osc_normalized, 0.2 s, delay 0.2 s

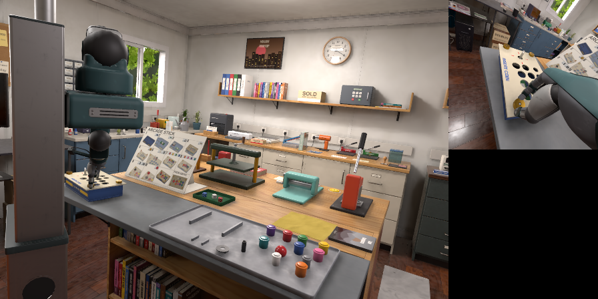R 108 388 76, -17 11 -98, 42 91 3, 7, tips 10 31 124, 16 62 126, 7 45 63. Base. Camera -138 -836 452, 58 80 -16, 82 -57 9

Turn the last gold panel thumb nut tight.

[0.002, -0.001, -0.001, 0.010, 0.015, -0.022, 1.00, 0.009, 0.003, -0.005, 0.000, 0.000, 0.000, 0.000, 0.000, 0.000, 0.000, 0.000, 0.000]
